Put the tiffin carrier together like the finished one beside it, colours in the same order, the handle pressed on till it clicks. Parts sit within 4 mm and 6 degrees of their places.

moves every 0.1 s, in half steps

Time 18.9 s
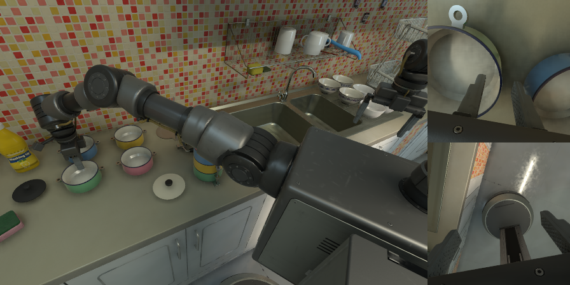C541 R633589383500600500586500449110e649497318 L382659392500600500454500589036e442564375

L500504500
hold
L499500498500502500464
hold
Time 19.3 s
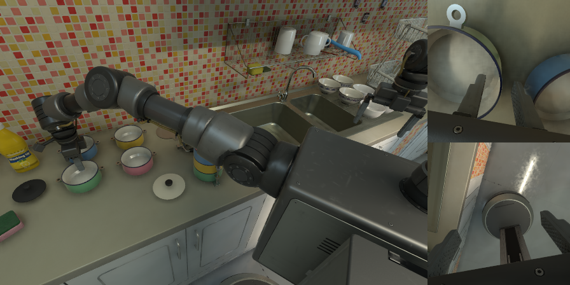C541 R633589383500600500586500449110e649497318 L382660392500600500454500589036e442565375

L502500499500500500500
hold
hold
L500498500
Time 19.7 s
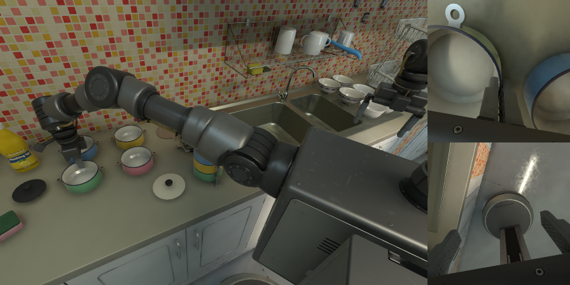C541 R633589383500600500586500449110e649497318 L382660392500600500454500589004e442565375

hold
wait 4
L501496498
hold
hold
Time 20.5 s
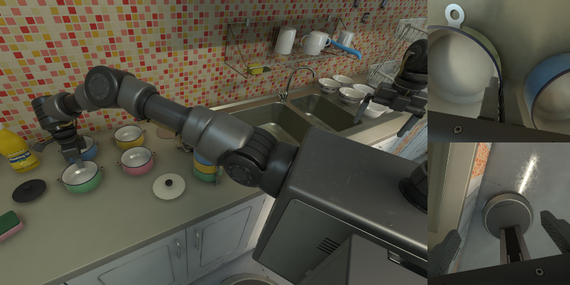C541 R633589383500600500586500449110e649497318 L382660392500600500454500589004e442564375

hold
L500478500
L500456500
L501442504500494500500
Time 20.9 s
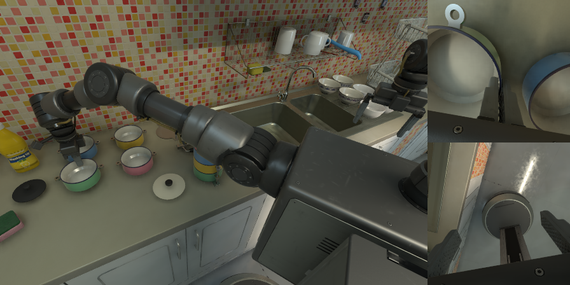C541 R633589383500600500586500449110e649497318 L382656392500600500454500589004e443561375

L503438510500486500500
L502420524500474500500
L505404540500466500500
L511392557500460500500
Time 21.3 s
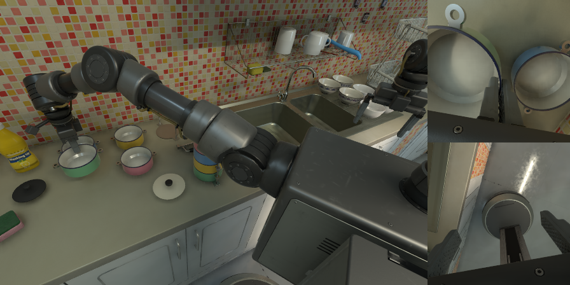C541 R633589382500600500586500449110e649497318 L383640397500600500440500580004e445551375

L518390568500454500500
L528394575500450500500
L536400579500448500500
L547406583500446500500
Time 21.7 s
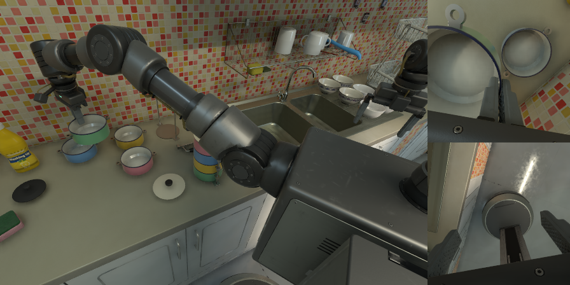C541 R633589382500600500586500449110e649497318 L388618413500600500416500554004e451540378

L557416580499446498500
L569424581500442500500
L579430580500440500500
L591444575502440499500
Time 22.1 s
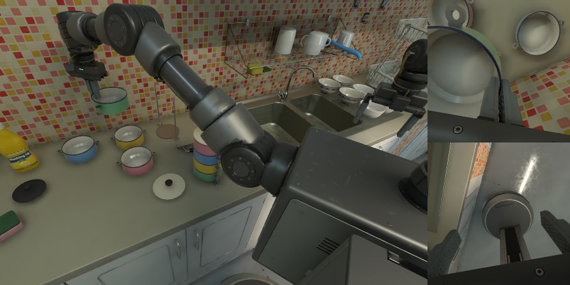C541 R633589383500600500586500449110e649497318 L401602429499600500401500515004e461530384

L600454571502438499500
L606468563500438500500
L613478557499438498500
L612492547501440498500
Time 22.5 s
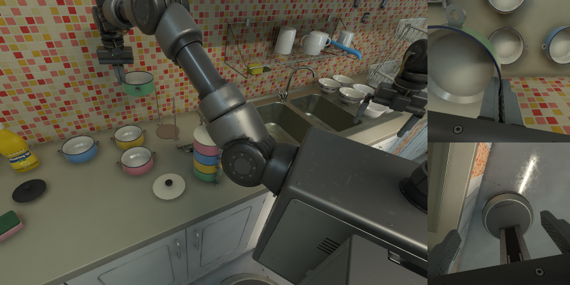C541 R633589383500600500586500449110e649497318 L423595443499600500404499471004e475520389

L607500536501444498500
L589510524500450500500
L571514516500458500500
L544518509499470498500
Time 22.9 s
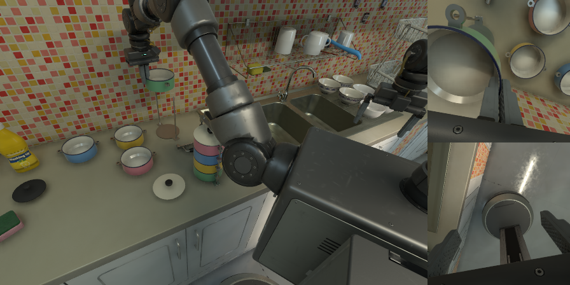C541 R633589382500600500586500449110e649497318 L440597449499600500419499441004e484514390

L519516503501480498500
L504512499
hold
L502498499500500500500
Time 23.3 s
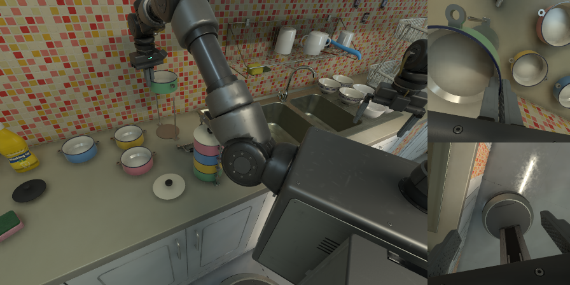C541 R633589383500600500586500449110e649497318 L444600450500600500427500431004e484514390

hold
L502502499
L500522500
L498542499499500498500
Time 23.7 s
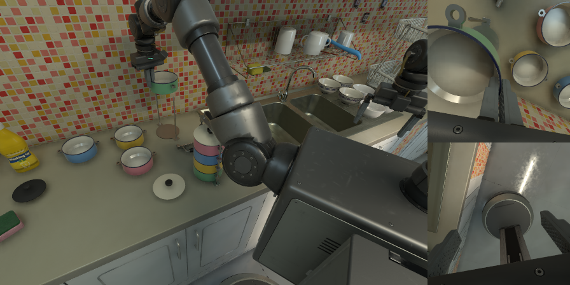C541 R633589382500600500586500449110e649497318 L444601450500600500427500431004e484515391

L498548501
L500544500
L502534499
L501530498
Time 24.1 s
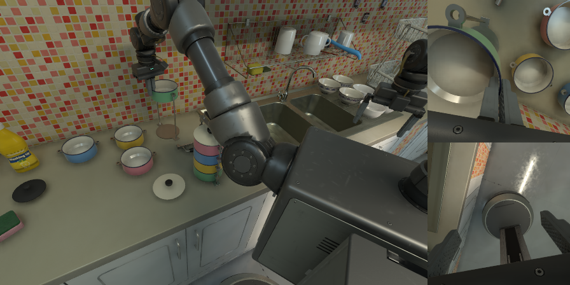C541 R633589383500600500586500449110e649497318 L444611450500600500427500431004e482519393

L501538498
L500554500
L500576500
L500592500
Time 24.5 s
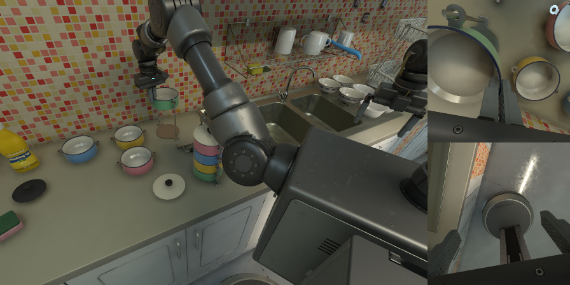C541 R633589382500600500586500449110e649497318 L444622450500600499427500431004e479524396

L500596500
L500596500
L502592499
L501592498e489560528
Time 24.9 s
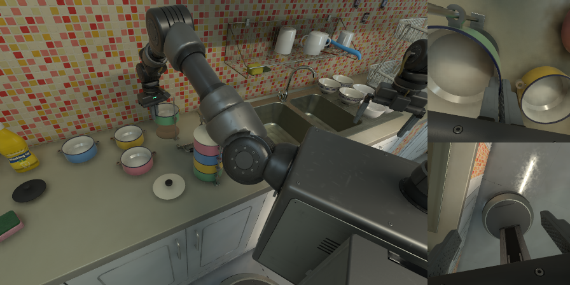C541 R633589383500600500586500449110e649497318 L444643450500600499427500431004e475536402

L502580499
L500566500
L500544500
L499528498
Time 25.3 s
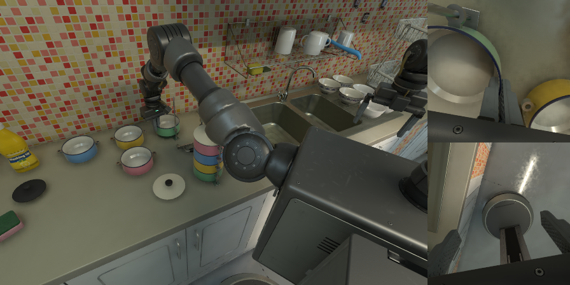C541 R633589383500600500586500449110e649497318 L444657450500600499427500431004e474546406

L502512499
hold
hold
hold
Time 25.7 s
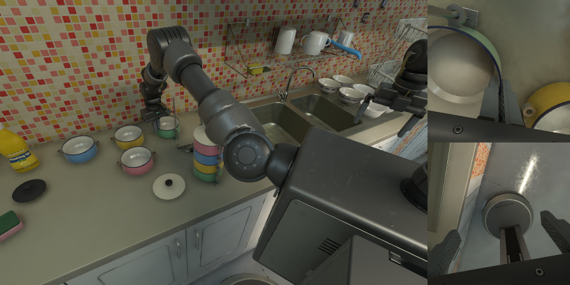C541 R633589382500600500586500449110e649497318 L444659450500600500427500431004e473547406

L500500500500500500516
hold
hold
hold
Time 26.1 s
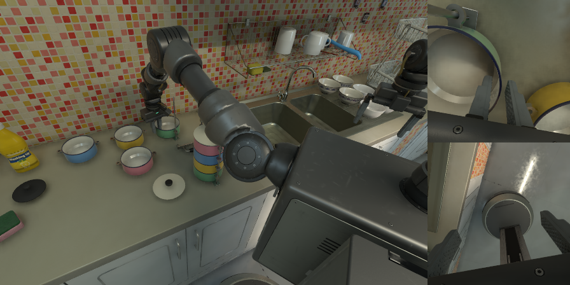C541 R633589383500600500586500449110e649497318 L444659450500600500427500431020e473547406

L502496499
L502478499
L500456500
L499448498500496500500
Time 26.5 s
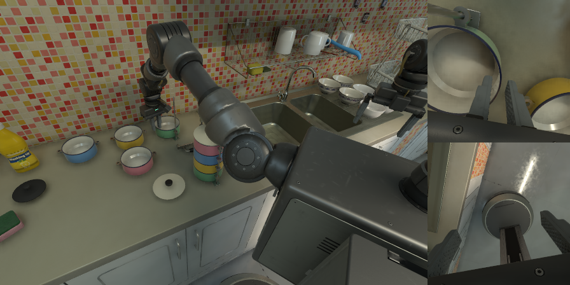C541 R633589383500600500586500449110e649497318 L444653450500600500427500431020e474544405

L499454496500492500516
L493466489500478500500
L483474482498462501500
L474478472498450501500
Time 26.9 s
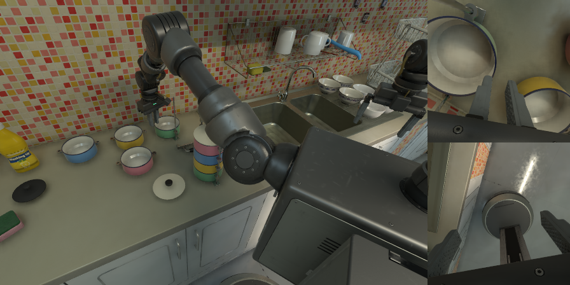C541 R633589383500600500586500449110e649497318 L442646448500600500442500418020e473538401

L464482460500442500500
L460484453500438500500
L460488451500438500500
L458492451500440500500
